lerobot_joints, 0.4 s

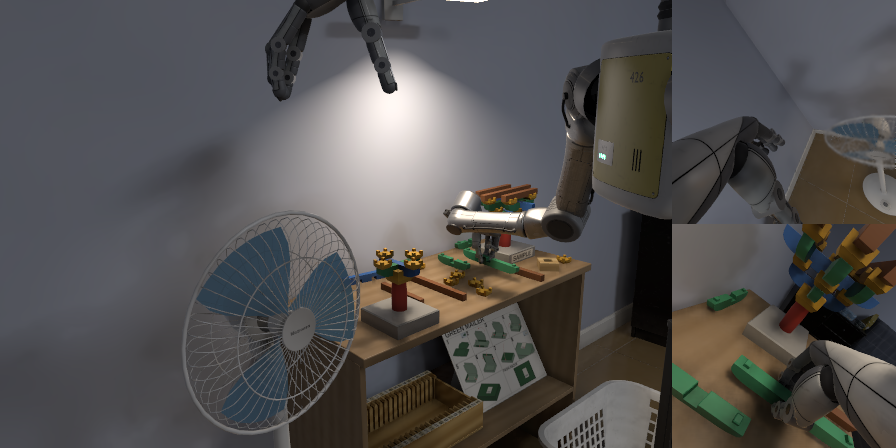R joints -10 28 36 74 -7 -93 103, 150 -785 43, 0 0 -100, -81 -58 0, 13, tips 16 36 134, 25 65 135, 7 65 135, -11 46 60. L joints -49 137 71 116 92 -63 63, 599 268 630, 0 0 -100, -100 0 0, 104, tips 9 10 133, 25 -112 135, 6 -113 135, -11 -113 131. Torso joints 887. Base. Camera 586 893 629, 3 -97 -26, -100 -2 -5
{"right_j1.pos": -9.7, "right_j2.pos": 28.4, "right_j3.pos": 36.4, "right_j4.pos": 74.1, "right_j5.pos": -7.3, "right_j6.pos": -93.0, "right_j7.pos": 102.9, "right_grip.pos": 12, "right_thumb_x.pos": 16.2, "right_thumb_y.pos": 36.0, "right_thumb_z.pos": 134.1, "right_index_x.pos": 25.1, "right_index_y.pos": 64.8, "right_index_z.pos": 135.3, "right_middle_x.pos": 7.4, "right_middle_y.pos": 64.8, "right_middle_z.pos": 135.4, "right_ring_x.pos": -10.7, "right_ring_y.pos": 46.1, "right_ring_z.pos": 60.2, "left_j1.pos": -49.3, "left_j2.pos": 136.5, "left_j3.pos": 70.6, "left_j4.pos": 115.5, "left_j5.pos": 92.0, "left_j6.pos": -62.9, "left_j7.pos": 63.0, "left_grip.pos": 100, "left_thumb_x.pos": 8.8, "left_thumb_y.pos": 9.9, "left_thumb_z.pos": 133.1, "left_index_x.pos": 24.9, "left_index_y.pos": -112.5, "left_index_z.pos": 134.8, "left_middle_x.pos": 6.5, "left_middle_y.pos": -112.6, "left_middle_z.pos": 135.3, "left_ring_x.pos": -11.3, "left_ring_y.pos": -113.3, "left_ring_z.pos": 131.3, "t1.pos": 887.5, "forward.pos": 0.0, "left.pos": 0.0, "turn_left.pos": 0.0}

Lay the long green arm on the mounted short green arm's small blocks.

{"right_j1.pos": -8.8, "right_j2.pos": 28.7, "right_j3.pos": 34.4, "right_j4.pos": 78.2, "right_j5.pos": -9.0, "right_j6.pos": -98.9, "right_j7.pos": 104.2, "right_grip.pos": 0, "right_thumb_x.pos": 18.3, "right_thumb_y.pos": 56.5, "right_thumb_z.pos": 126.3, "right_index_x.pos": 23.6, "right_index_y.pos": 54.9, "right_index_z.pos": 131.6, "right_middle_x.pos": 5.9, "right_middle_y.pos": 54.9, "right_middle_z.pos": 131.2, "right_ring_x.pos": -10.6, "right_ring_y.pos": 45.8, "right_ring_z.pos": 60.3, "left_j1.pos": -49.3, "left_j2.pos": 136.5, "left_j3.pos": 70.5, "left_j4.pos": 115.5, "left_j5.pos": 92.0, "left_j6.pos": -62.8, "left_j7.pos": 62.9, "left_grip.pos": 100, "left_thumb_x.pos": 8.8, "left_thumb_y.pos": 9.9, "left_thumb_z.pos": 133.1, "left_index_x.pos": 24.9, "left_index_y.pos": -112.5, "left_index_z.pos": 134.8, "left_middle_x.pos": 6.5, "left_middle_y.pos": -112.6, "left_middle_z.pos": 135.3, "left_ring_x.pos": -11.3, "left_ring_y.pos": -113.3, "left_ring_z.pos": 131.3, "t1.pos": 887.5, "forward.pos": 0.0, "left.pos": 0.0, "turn_left.pos": 0.0}
